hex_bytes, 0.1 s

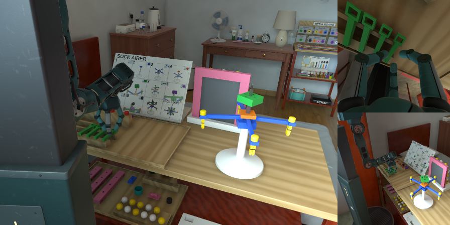R -219 495 899, 0 100 -1, 93 -1 -36, 31, tips 0 -24 152, 21 12 152, -21 12 152. Base. Camera 1340, 1 42 91, 100 -3 0

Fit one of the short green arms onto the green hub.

8017F3807800800800CA5800800800800800800800800800800800800
